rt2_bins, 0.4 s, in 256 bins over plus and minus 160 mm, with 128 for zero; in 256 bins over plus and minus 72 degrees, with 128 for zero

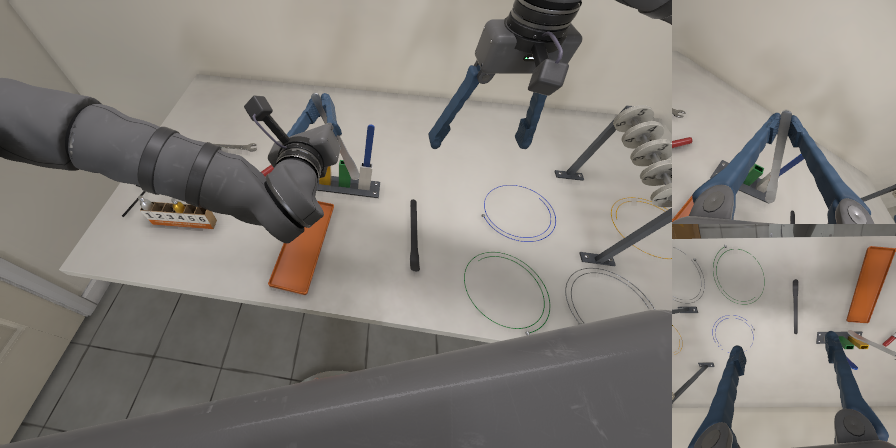R 419 -305 280, 0 0 -100, 19 98 0, 124. L 562 -75 265, 94 -32 -14, -23 -87 44, 8. Camera 89 -13 613, 54 -10 -84, -18 -98 0

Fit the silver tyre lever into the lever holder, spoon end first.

0 128 128 128 128 128 128 0 151 126 131 152 105 124 255
